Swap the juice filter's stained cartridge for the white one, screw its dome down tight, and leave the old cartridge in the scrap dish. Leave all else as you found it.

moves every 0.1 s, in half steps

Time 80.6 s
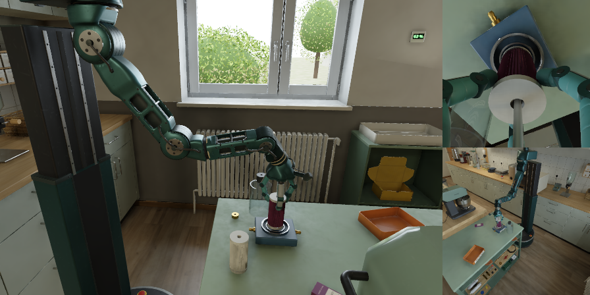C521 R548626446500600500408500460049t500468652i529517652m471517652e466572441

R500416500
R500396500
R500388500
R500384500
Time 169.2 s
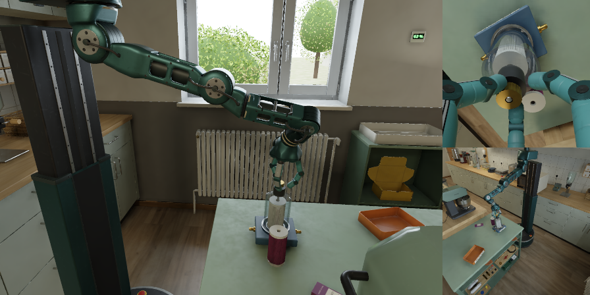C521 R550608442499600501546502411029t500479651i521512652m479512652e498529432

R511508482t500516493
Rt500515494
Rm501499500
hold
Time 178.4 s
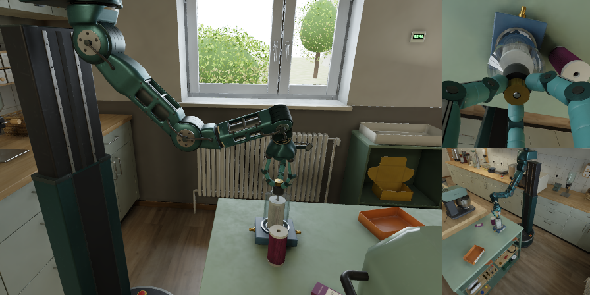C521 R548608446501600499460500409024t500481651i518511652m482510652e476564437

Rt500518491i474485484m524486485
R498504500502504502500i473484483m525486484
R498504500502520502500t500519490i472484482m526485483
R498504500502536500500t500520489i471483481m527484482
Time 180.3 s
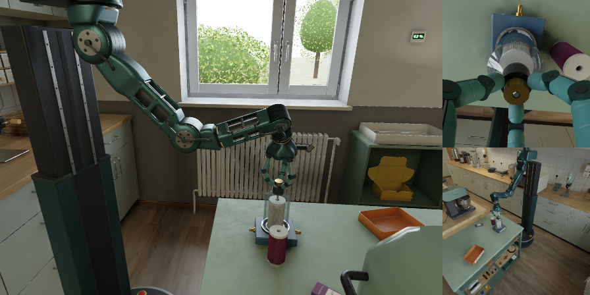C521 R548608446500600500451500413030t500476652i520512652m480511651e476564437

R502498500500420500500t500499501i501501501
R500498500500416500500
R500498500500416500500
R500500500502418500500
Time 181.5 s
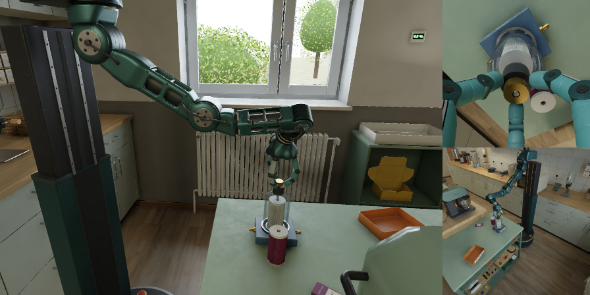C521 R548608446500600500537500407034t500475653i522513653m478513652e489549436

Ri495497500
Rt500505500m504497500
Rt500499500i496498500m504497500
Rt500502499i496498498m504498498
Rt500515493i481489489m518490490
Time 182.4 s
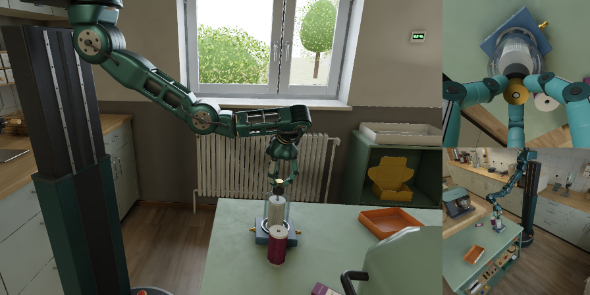C521 R548608446500600500522500403020t500482651i516509651m484509651e487550435

R500498498500560500500i465480472
R500498500500528500500
hold
hold
hold
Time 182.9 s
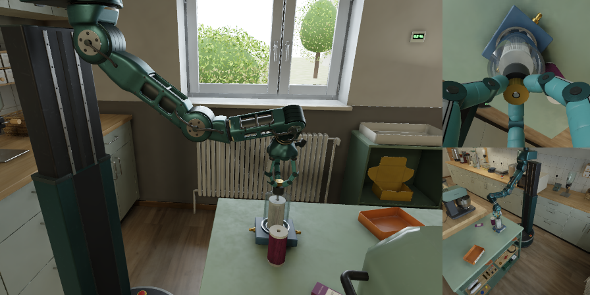C521 R548608446500600500503500400020t500482651i516509651m484509651e483556435

hold
R500498498
R500496498
R500496498500502500500
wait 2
R500496498500520498500
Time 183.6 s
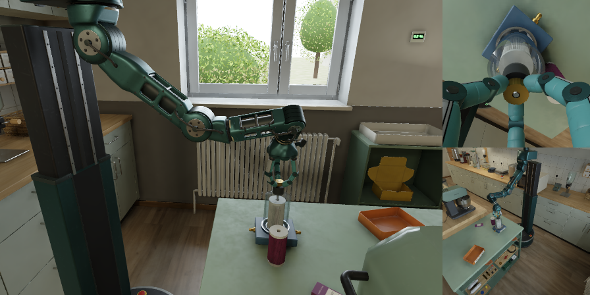C521 R548608446500600500503500400020t500482651i516509651m484509651e483556435

R500496498500536500500
R500496498500530500500
hold
hold
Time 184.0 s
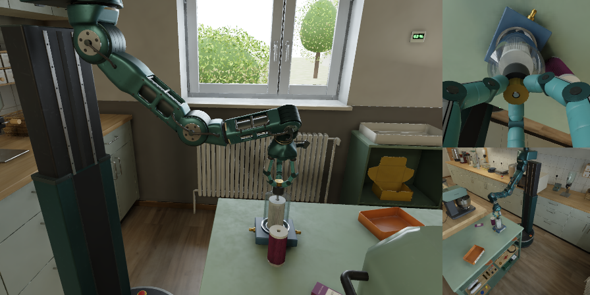C521 R548608445500600500485500401020t500482651i516509651m484509651e480559435

R500496498500524500500
R500496498500548500500
R500496498500560500500
R500496500500556498500
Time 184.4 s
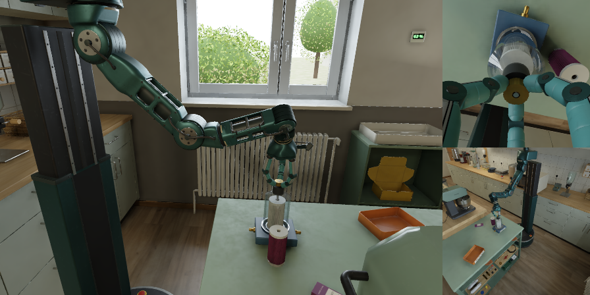C521 R548608445499600500465500406020t500482651i516509651m484509651e477563436

R500496500500536498500
hold
hold
hold
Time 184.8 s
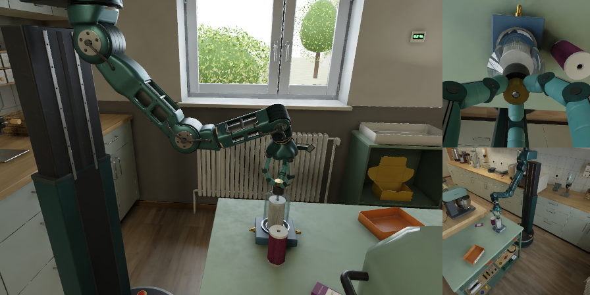C521 R548608445500600500447500415020t500482651i516509651m484509651e475565437

R500496498498504500500
R500496498498514500500
R500498498500532500500t500528482i465481472m534481473
R500496498500536500500
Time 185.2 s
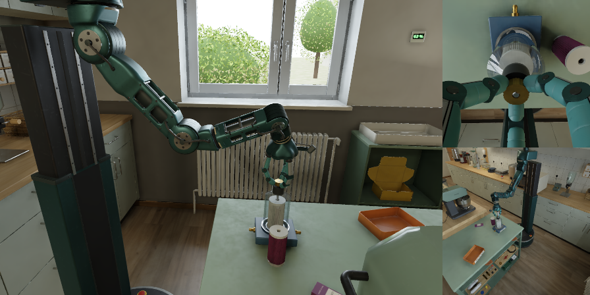C521 R548608445500600500440500420020t500482651i516509651m484509651e473566437

R500496498500522500500i465481472m535481473
Ri465481472m535481473
R500496498500504500500i465481472m535481473
Ri465481472m535481473
R500498500500514500500i465481472m535481473
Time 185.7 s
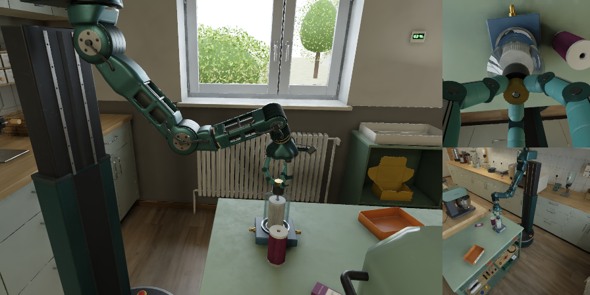C521 R548608445499600500433500425020t500482651i516509651m483510651e473567438

R500498498500532500500i465481472m535481473
R500496498500538500500i465482472m535481473
Ri465482472m535481473
R498498502t500529482i467483474m536480472
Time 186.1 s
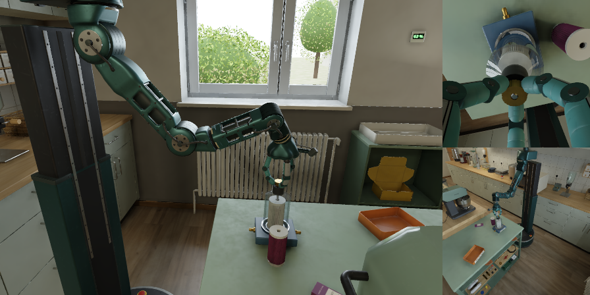C521 R548608445499600500421500438020t500482651i513508651m481511652e471568439

Ri468484475m537480472
Ri468484475
Rt500515493i482491490m521489489
Rt500500499i499500500m501500500
Rt500499500i501500500m499500500
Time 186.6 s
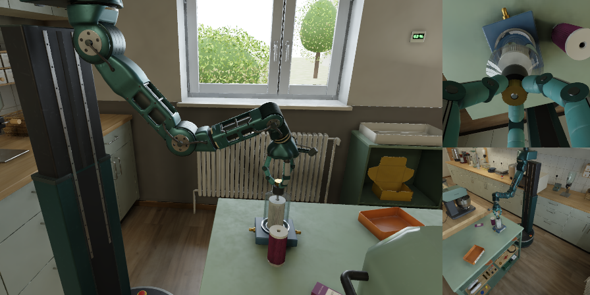C521 R548608445500600500421500439023t500480651i515509652m480511653e471568439

Rt500499500i501500499m499500500
R498492504t500499500i501500499m499501500
R498478502t500498500i501500499m498501500
R498464498500506496500t500490500i509505500m494504500
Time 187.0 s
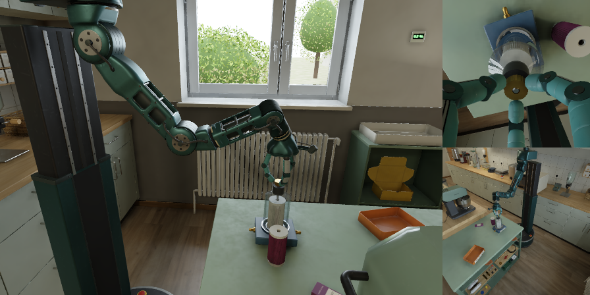C521 R548605445500600500421500439028t500478652i518510652m478512653e471568439

R496460492500512492500t500485501i516509500m489506500
R491470476502520486500t500482501i518511501m486508500
R488488452501526482500t500485501i515509501m487508500
R484510428501530480500t500491500
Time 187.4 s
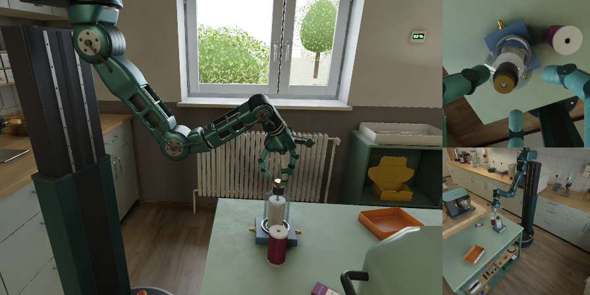C521 R547600441509600500414508450064t500459653i535520652m465520653e467571438

R481530413501530480500
R481544411501530480500
R483554420499530480500
R486562438499530478500
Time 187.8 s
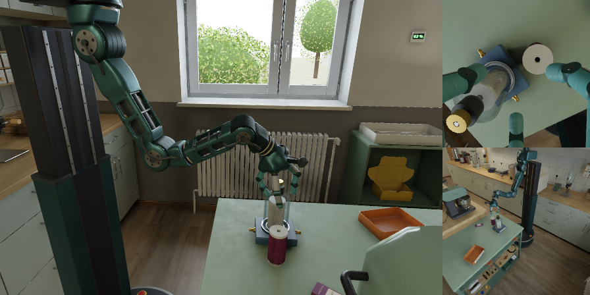C521 R544609421525597497407523472073t500455652i539523653m461522653e454578434

R489570456499530478500
R493566472501526482500
R496556486500520486500
R498538494500514490500
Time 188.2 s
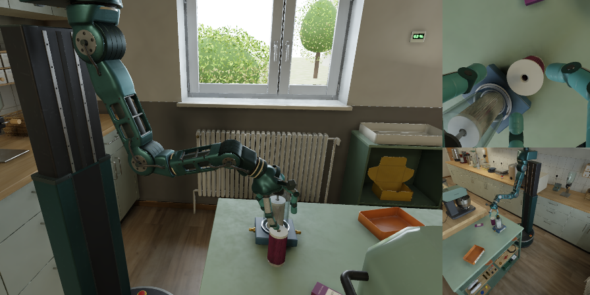C521 R543622416535593492407534488073t500455652i539523653m461522653e444582435

R500520500500506494500
hold
hold
hold
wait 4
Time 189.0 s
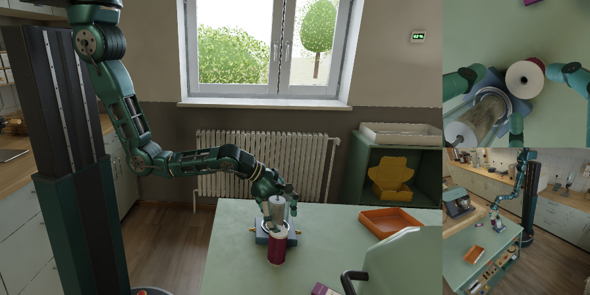C521 R543623416537593492407536489073t500455652i539523653m461522653e442583436

R500518500
R500534498
R500542500
R500540498
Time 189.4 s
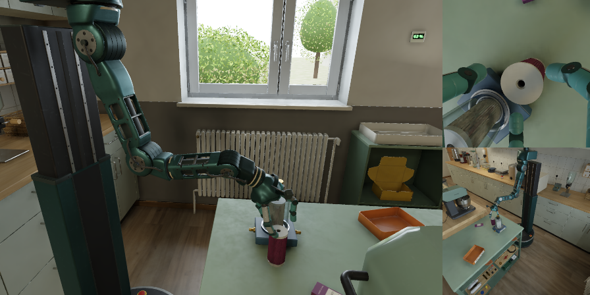C521 R543629416537593492407536490073t500455652i539523653m461522653e442583436

R500542500
R500542500
R500538500
R500534500
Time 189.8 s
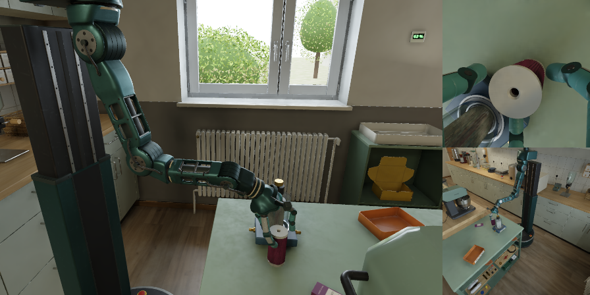C521 R543637416536593492407536489073t500455652i539523653m461522653e442583436

R500520500
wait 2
R500500500
Rt500503500i497498500m503498500
Rt500508500i492496500m508496500
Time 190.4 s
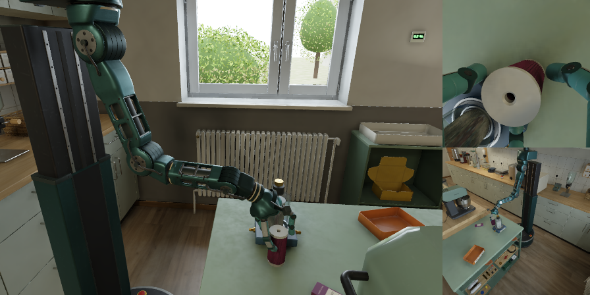C521 R543640416537593492407536489072t500456652i539522653m461522653e442583436

Rt500512500i489494500m511494500
Rt500509500i493496500m507496500
Rt500505499i493496498m507496498
Rt500509497i487493495m512493495
